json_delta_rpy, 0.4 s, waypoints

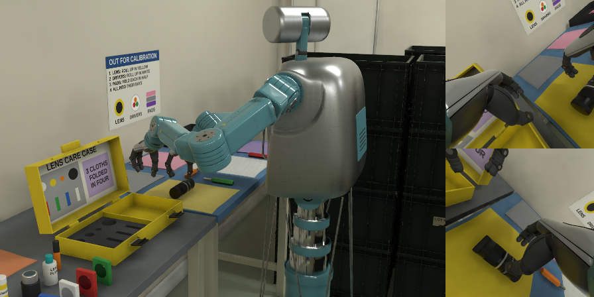R 463 101 887, 0 0 -100, 100 2 0, 52, tips 15 13 124, 21 80 125, 4 80 125. L 496 268 948, 9 -22 -97, -96 23 -15, 46, tips 15 -17 124, 21 -77 125, 4 -78 125. Base. Camera -390 1664 1462, 39 -88 -26, -92 -40 1

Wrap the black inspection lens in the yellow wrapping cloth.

{"right": {"position": {"x": 46.6, "y": -39.7, "z": 0.3}, "rotation": {"roll": -0.2, "pitch": -0.1, "yaw": 4.5}, "grip": 0.41, "thumb": {"thumb_x": 0.1, "thumb_y": 7.5, "thumb_z": -0.3}, "index": {"index_x": 0.0, "index_y": -6.9, "index_z": -0.4}, "middle": {"middle_x": 0.0, "middle_y": -5.2, "middle_z": 0.0}}, "left": {"position": {"x": 28.4, "y": -49.7, "z": -32.7}, "rotation": {"roll": 5.5, "pitch": 3.7, "yaw": 4.3}, "grip": 0.35, "thumb": {"thumb_x": -0.1, "thumb_y": -6.3, "thumb_z": -0.8}, "index": {"index_x": 0.0, "index_y": 5.0, "index_z": 0.0}, "middle": {"middle_x": 0.0, "middle_y": 3.4, "middle_z": 0.0}}, "base": {"forward": -0.1, "left": 0.0, "turn_left": 0.0}}
